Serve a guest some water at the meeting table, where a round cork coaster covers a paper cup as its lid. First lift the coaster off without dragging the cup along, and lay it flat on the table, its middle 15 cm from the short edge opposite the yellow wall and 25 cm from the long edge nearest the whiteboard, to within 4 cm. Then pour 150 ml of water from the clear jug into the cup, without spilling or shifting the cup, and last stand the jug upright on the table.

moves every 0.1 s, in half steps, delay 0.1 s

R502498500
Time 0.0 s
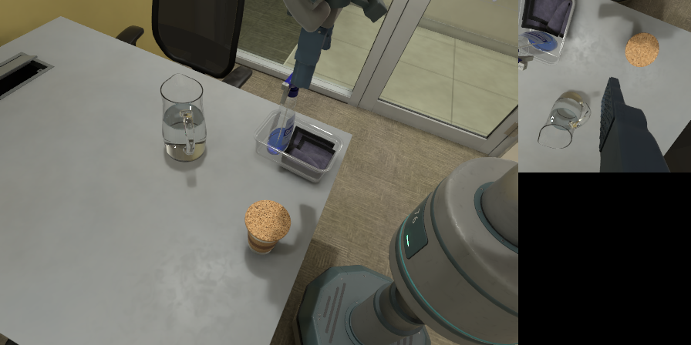C551 R528583365500600499461500408090e610478339

R504504494502496496500
R507514488504488492500
R509526476509480484500
R512538469511470477500
R514550461516462469500
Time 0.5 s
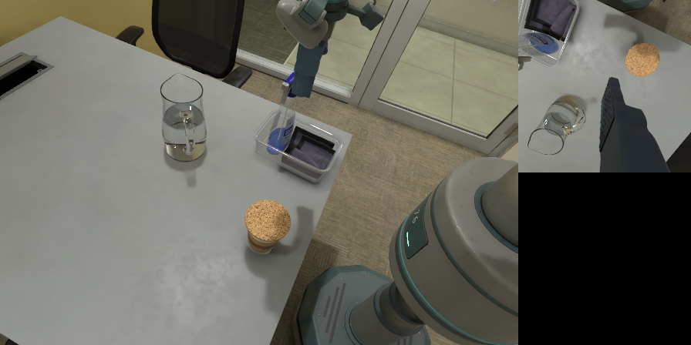C551 R530588361510599505474508404090e605479338

R516560455518456465500
R519564449520452461500
R519566447522450461500
R517566449522448461500
R517564449522448461500
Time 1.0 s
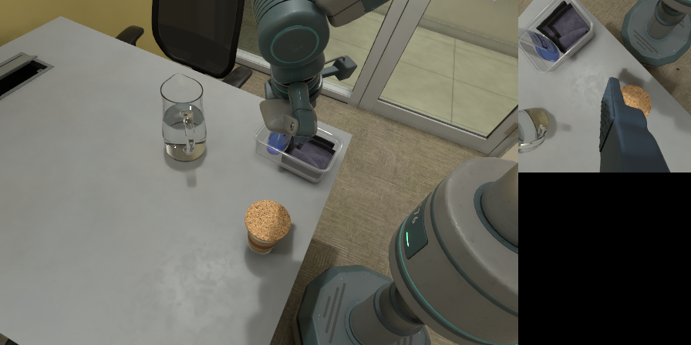C551 R533605349534589532520526406090e586488329

R517564449520450459500
R517564449522450461500
R517566451522450461500
R515564451522450461500
R513564451522450461500
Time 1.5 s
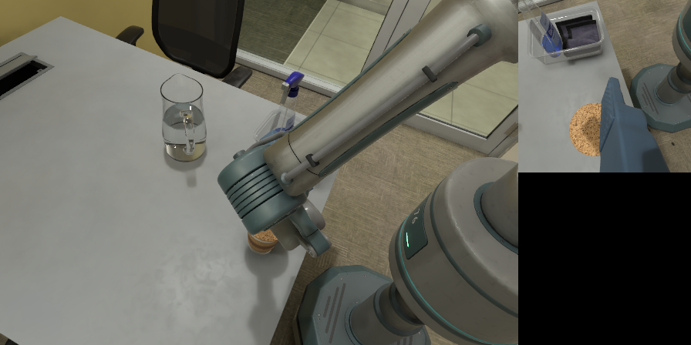C551 R537621337540566564568526431090e569505310

R513564449522450463500
R513562449522448463500
R511562448522450463500
R511558452520454465500
R508552458518458469500
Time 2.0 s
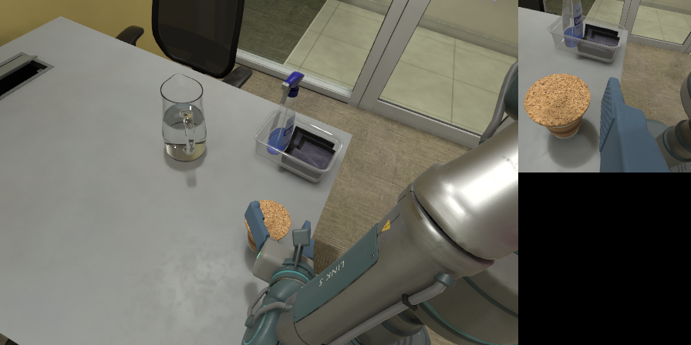C551 R539637324524539589595508471090e562527286

R508540468515466477500
R505528476511476483500
R505516486507486490500
R502506494502494496500
hold
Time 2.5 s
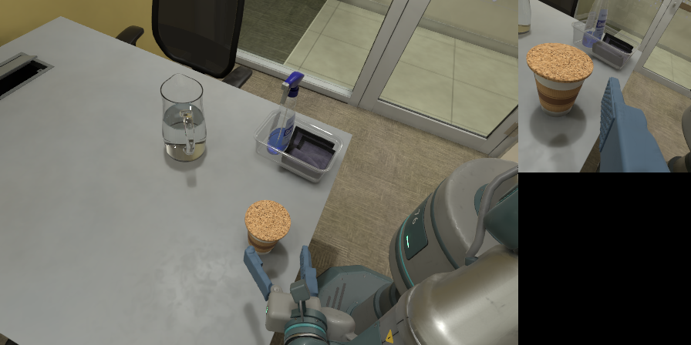C551 R540644318511529595599496490090e562537276

hold
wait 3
R504496502
R506496502
hold
hold
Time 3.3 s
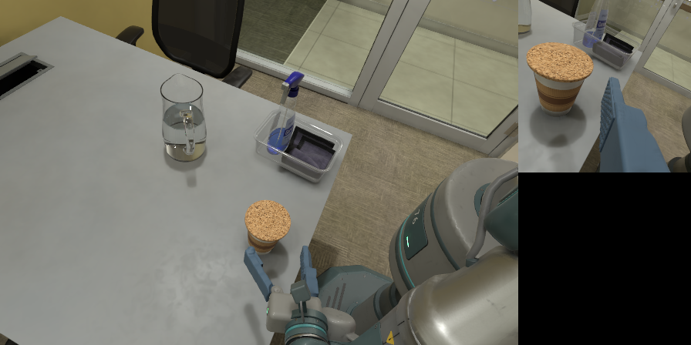C551 R540644318511529595599496490090e562537276

hold
R499502510
R499506520
R498514532
R498520538
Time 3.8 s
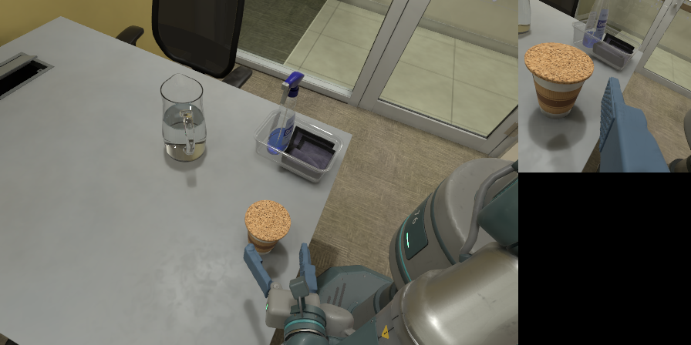C551 R540646322511529595599496490090e561538278

R496522544
R496518546
R498512540
R498504532
R499500524
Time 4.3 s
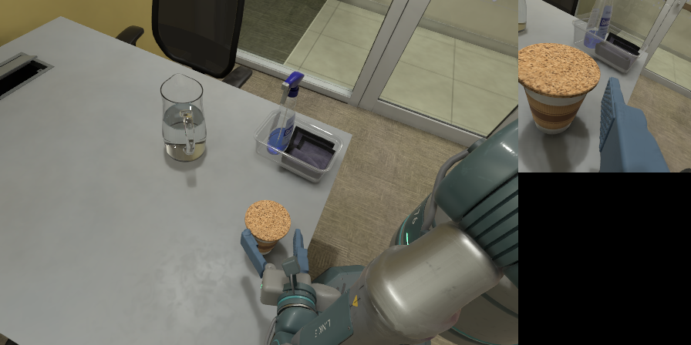C551 R538650331511529595599496490090e556541283

R499498520
R499498518
R499498518
R499498518
R499496518
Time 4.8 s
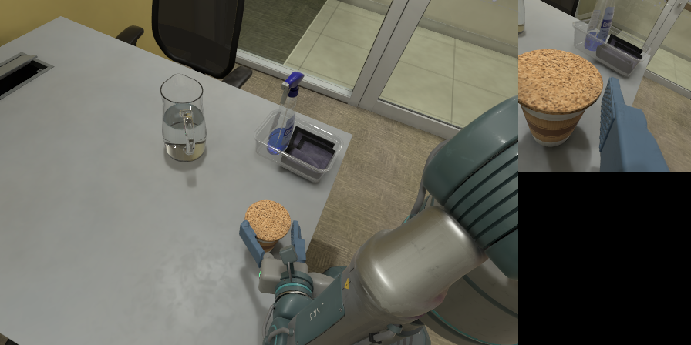C551 R538650336511529595599496490090e555540286

hold
hold
hold
R502498500500498500495
R502498502
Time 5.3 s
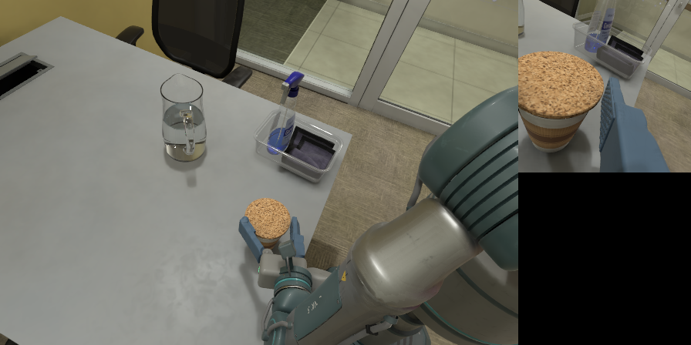C551 R537650337510529595599496490090e555540287

hold
hold
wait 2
R504498500500500500505
hold
hold
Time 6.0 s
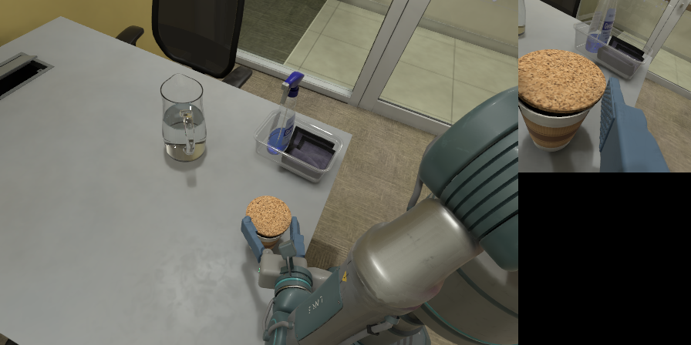C551 R537650337510529595599496491085e555540287

hold
R502498504
R502498508
R503498512
R505496514
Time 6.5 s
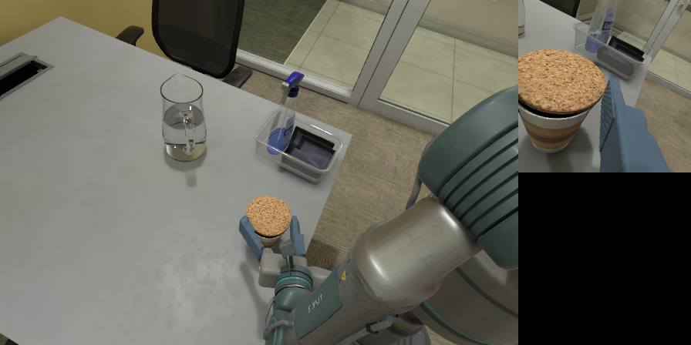C551 R538650339510529595599496491090e554540288

R505496512
R503498510
hold
hold
hold
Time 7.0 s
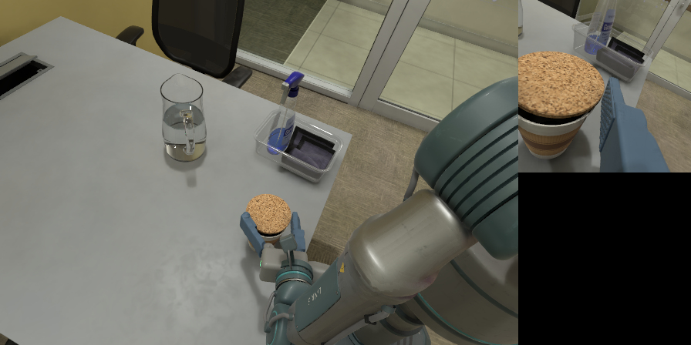C551 R538650340510529595599496491090e554540289

R502498502500500500496
hold
hold
hold
hold
hold
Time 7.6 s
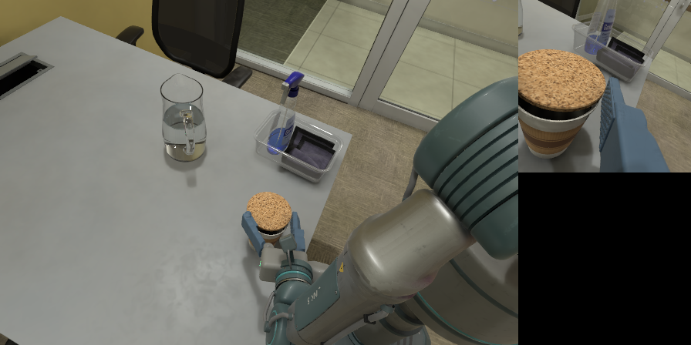C551 R538650341510529595599496491086e554540289

R504496500500500500504
hold
R502496496
R501496488
R499494478
R500492470
R500488466
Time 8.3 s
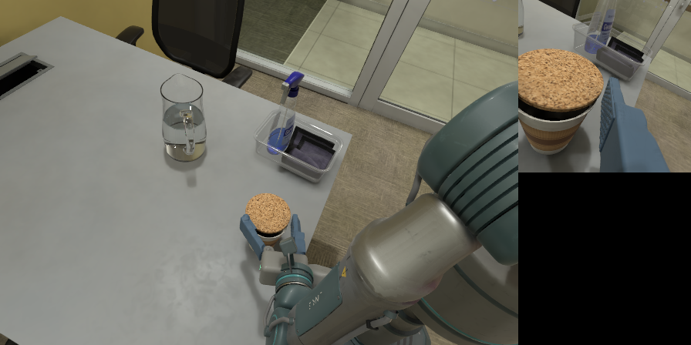C551 R538650337510529595599495491090e555540287

R500484466
R500484470
R499486476
R501488486
R502492494
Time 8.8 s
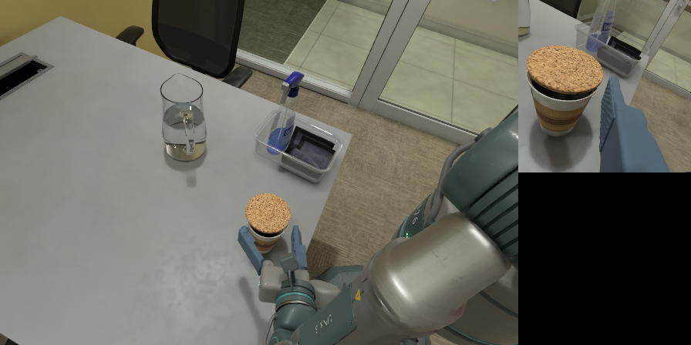C551 R537647330510529595599495491090e558538283

hold
hold
hold
R502494498502496494500
R504492494505490486489
R511488491509484478500
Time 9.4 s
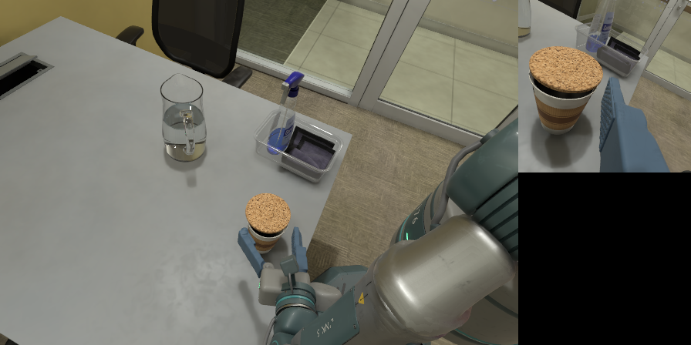C551 R537646329509528596599493492090e558538282

R517486489514480471479
R525486489518474463500
R530490492520470457490
R536494498523468453500
R534496504523468449490
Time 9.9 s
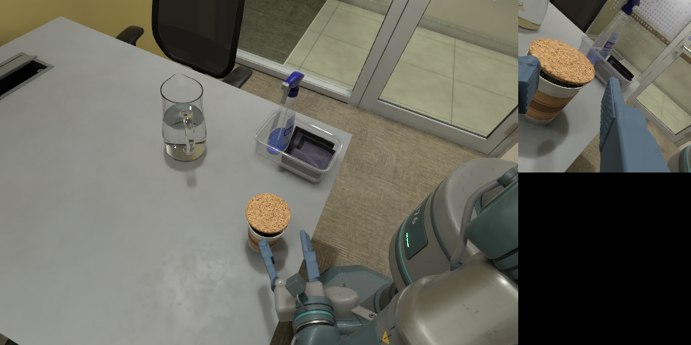C551 R542643326495514599592463510058e562542273

R531502512525468449500
R529504518525470449489
R525508525525472449500
R516510531525472449490
R508512538525474449500
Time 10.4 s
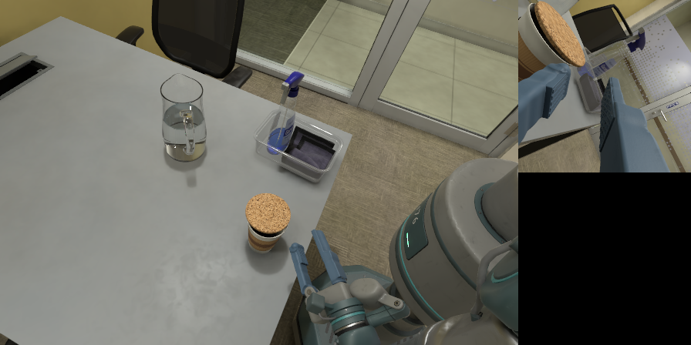C551 R548645330471502596562424520032e565550266

R498514544525474449500
R487512549527476449500
R481512551527476451500
R479508549524478457500
R480504543520480463500
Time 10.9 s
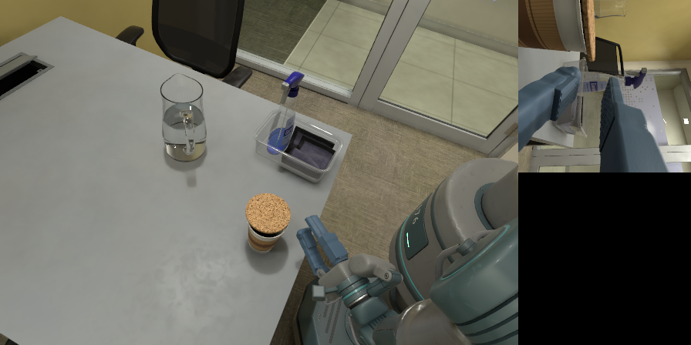C551 R546648342451499587519402509026e557558273

R482500533515484473500
R487500523511490481500
R493498512507494490500
hold
hold
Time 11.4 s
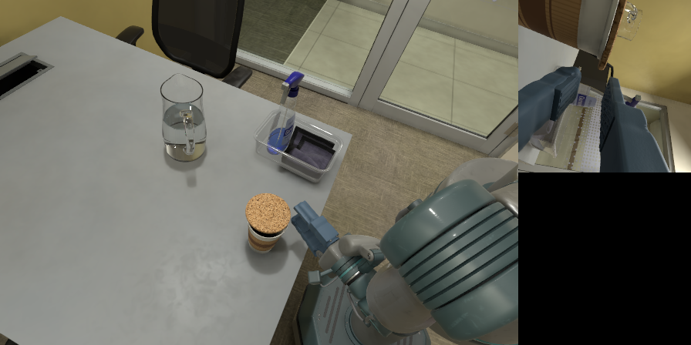C551 R542649348442500582500400500026e553560280

hold
hold
R496500506500500500496
R487500511500500500490
R481500517
R479500519
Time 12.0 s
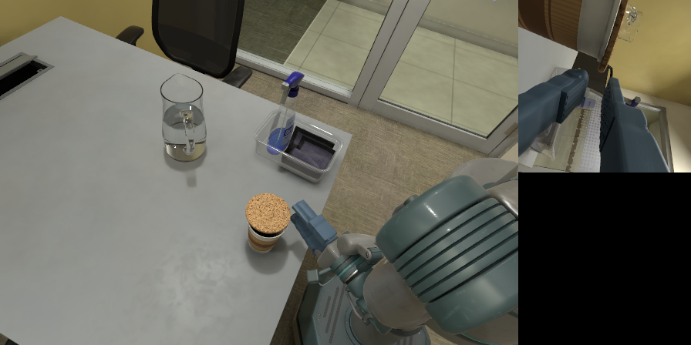C551 R540649349442500582500400500016e551559284

R481500519
R485500517
R487498515
R489498515
R489498515
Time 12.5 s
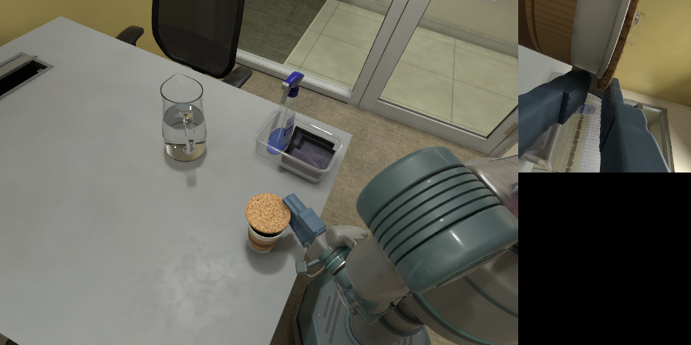C551 R535650354442500582500400500016e548559291

R491498514
R496498508
R500498504
hold
hold
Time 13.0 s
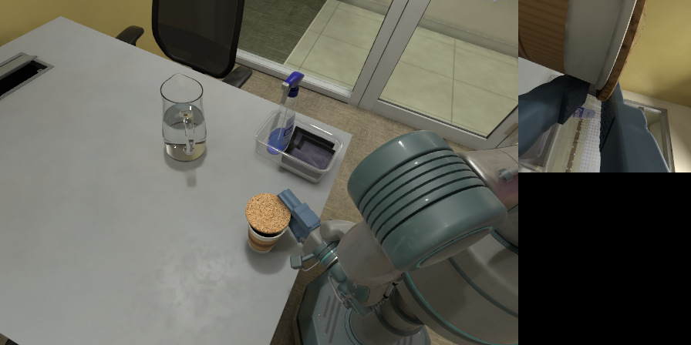C551 R533650356442500582500400500016e547559294

R502498502500500500490
hold
hold
hold
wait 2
R502496500500500500497
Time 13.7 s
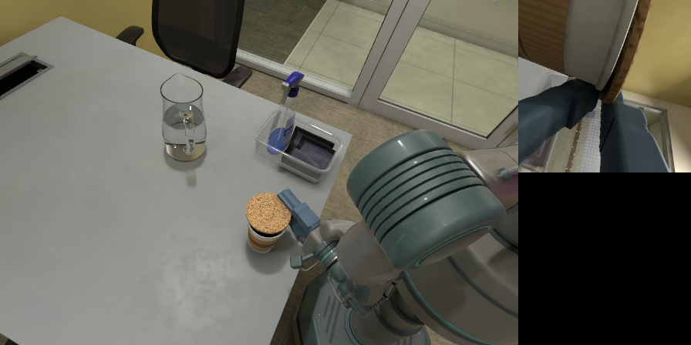C551 R533650356442500582500400500005e547559294

hold
R504494502
R508486504
R510478505
R510470505
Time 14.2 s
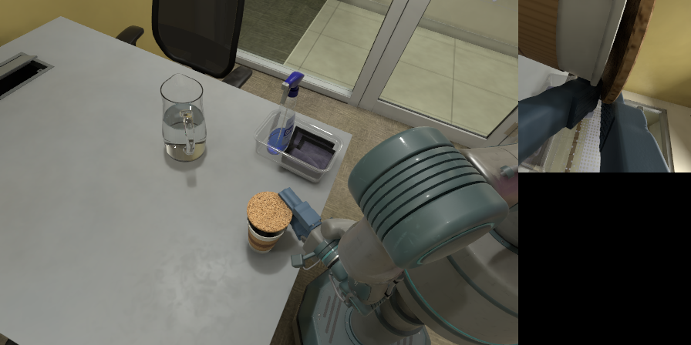C551 R534648356442500582499400500004e547557294

R508468504
R506470504
R504480504
R504490502
hold
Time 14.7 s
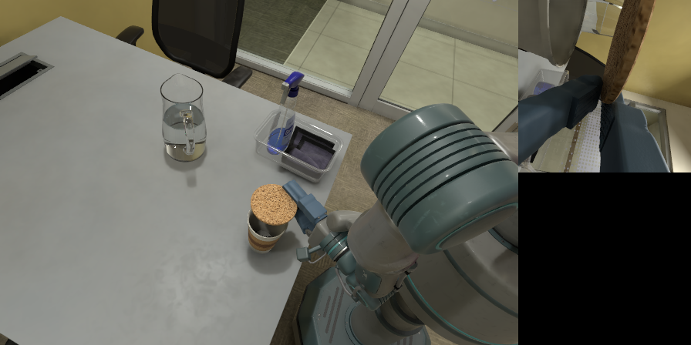C551 R535643357442500582499400500004e548552295

hold
R499482490496502498500
R493468476492506496500
R482462453486508493500
R473470436484512493500
R458482416480514493500
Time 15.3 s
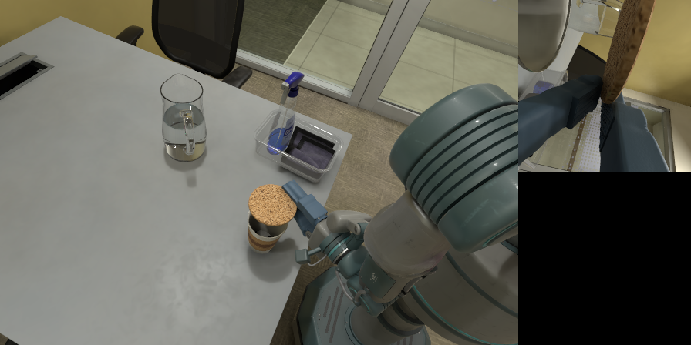C551 R533637350446507584496400506004e555537289

R447496401478516491500
R440520395477516489500
R437544401475516489500
R442578423475516489500
R449602445477516489500
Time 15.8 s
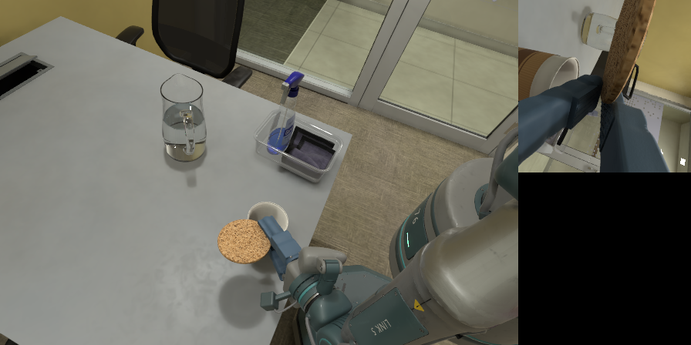C551 R518643326459528587490404526004e562533280

R462612470479514489500
R473602483482512491500
R488582493486508493500
R496562498490506495500
R500542500492504498500
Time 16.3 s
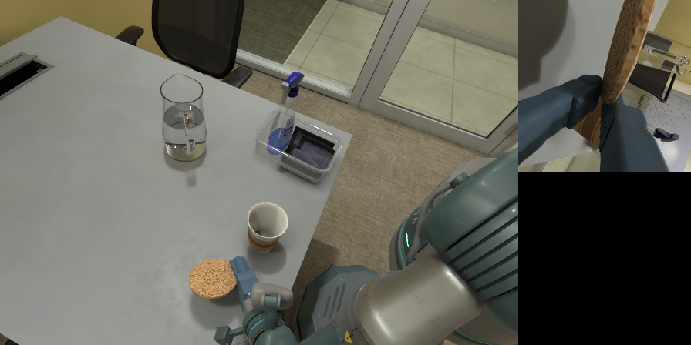C551 R510667319472543586486410541004e555551279

R502530502
R502524502
R504522502
R502514500
R502504500500498500506
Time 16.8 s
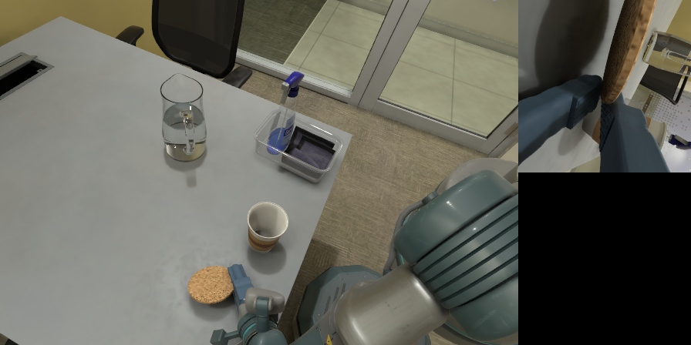C551 R510675319474545585486411543004e554556279

hold
hold
hold
R502496502500500500504
R504492502
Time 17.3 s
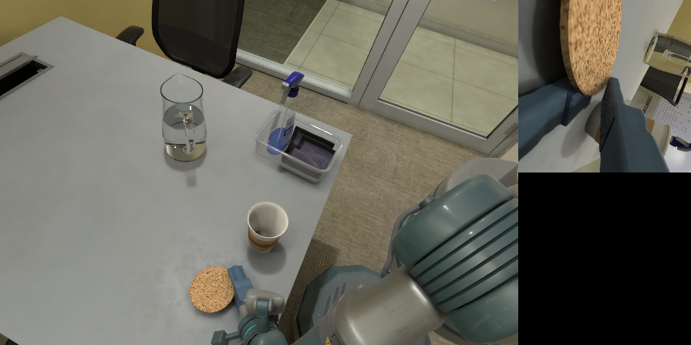C551 R510675319473545585486411543013e554556279

R508492502498500500507
R516490501
R524492499498502500506
R532490496
R536492492500500500504
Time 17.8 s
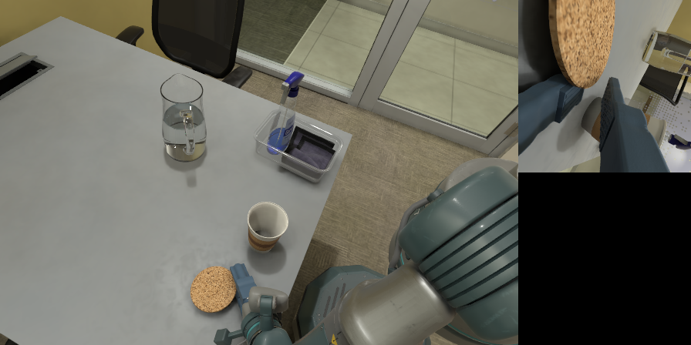C551 R512673319474546585486411544022e555552278

R533490488
R527492485
R517492491
R508496496
hold
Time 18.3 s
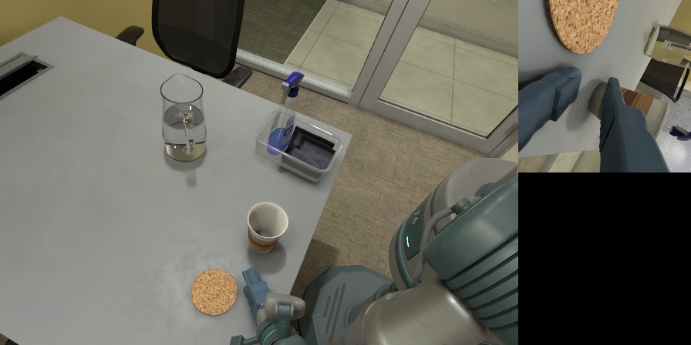C551 R518671316473545585486411543026e558550275

hold
hold
R504478494
R507460490500502502500
R505446490496506504500
R500444498490512507503
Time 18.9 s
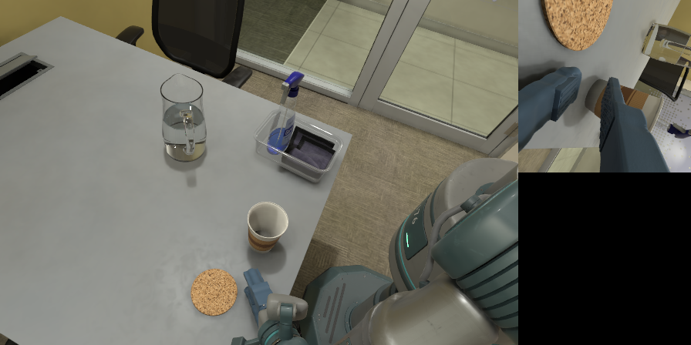C551 R519667315474545585487411544026e559545275

R481438513479522515500
R466436528473530523504
R449432549467536526500
R444434569464540528500
R445436589464540530500
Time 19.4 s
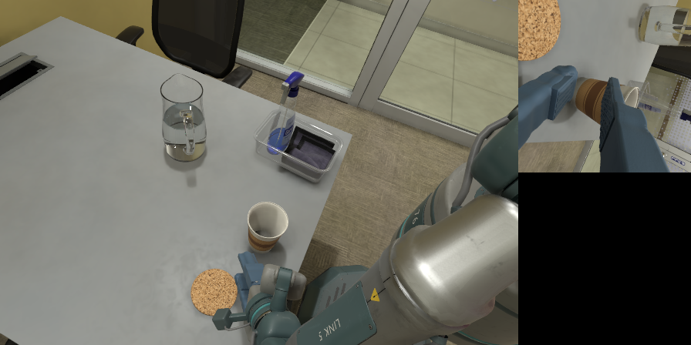C551 R511652321484559579513422561030e559526292

R451444602466540528504
R456450608469538526500
R460454610471536526500
R466458612470534528500
R468458614472534531503
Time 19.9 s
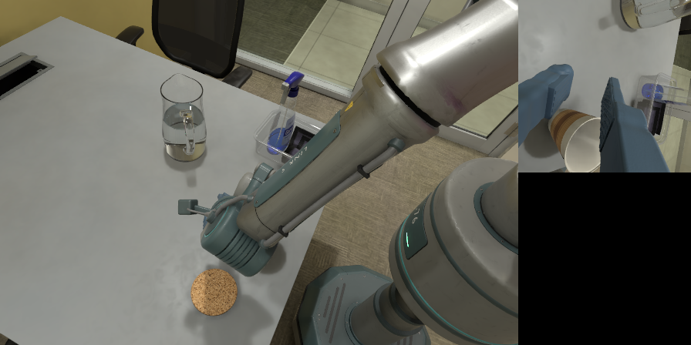C551 R499640346492577563551449569034e561512318

R468460616472534531500
R466462614472534533500
R466464612472534535500
R468468608472534537503
R475478589476530537500
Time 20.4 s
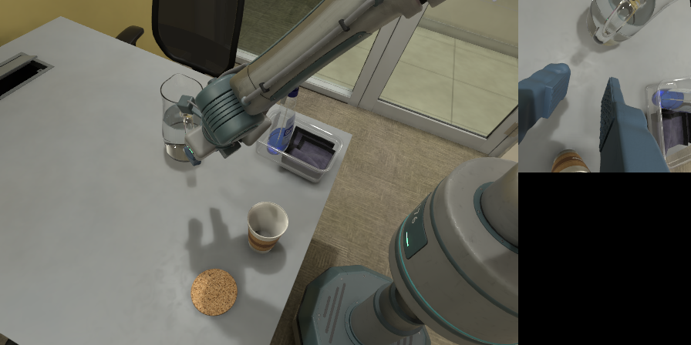C551 R490631375485588546581484557040e567506339

R481490565480524533500
R488498535485518525500
R493502518489514517500
R498502506493508510500
hold
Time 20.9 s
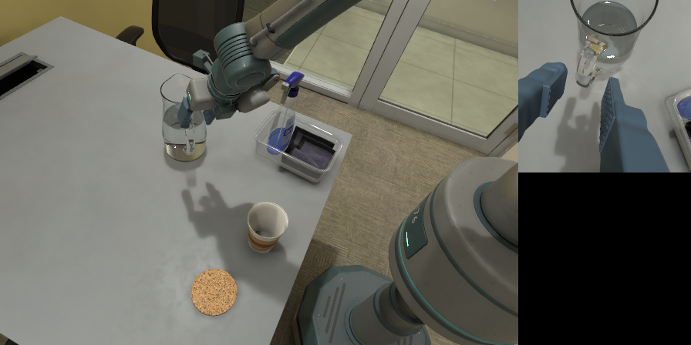C551 R485630387473589537591511541040e569505347

hold
hold
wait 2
R502498498
hold
R502498498
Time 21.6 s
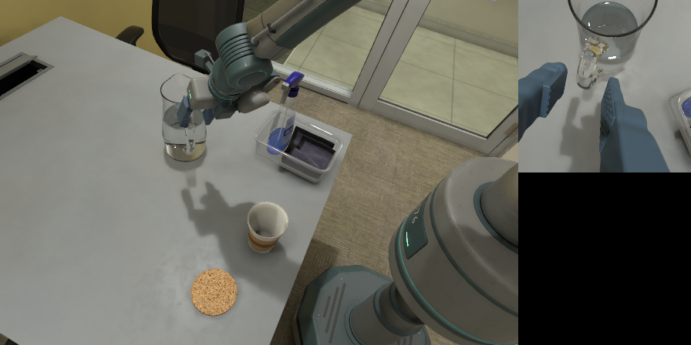C551 R485630387472589536591512541040e569505347

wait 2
R500508500
R496518502
R490530503
R486536505
R486538507
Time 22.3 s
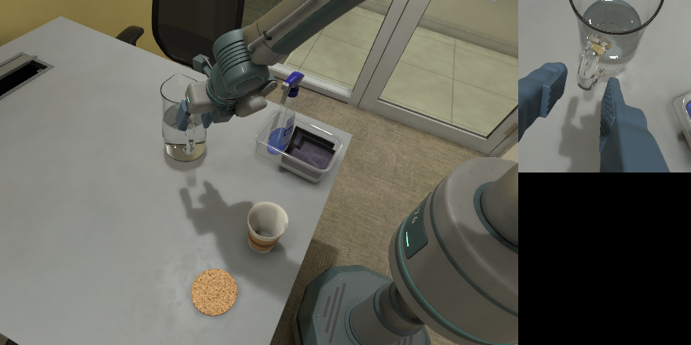C551 R484635387472589536591512541040e565509348

R488534507500498500500
R490526507
R490520505
R488516503
R488512501
